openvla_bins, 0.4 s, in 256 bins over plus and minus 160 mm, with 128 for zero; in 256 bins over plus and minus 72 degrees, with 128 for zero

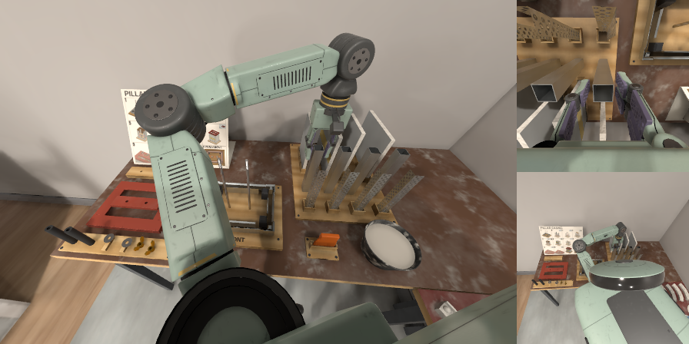R 179 -63 528, 0 68 73, -100 -6 5, 43. Base. Head -17 47. Camera 529, 0 -68 -73

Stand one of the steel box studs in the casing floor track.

128 128 128 128 128 128 27 128 128 128 128 128
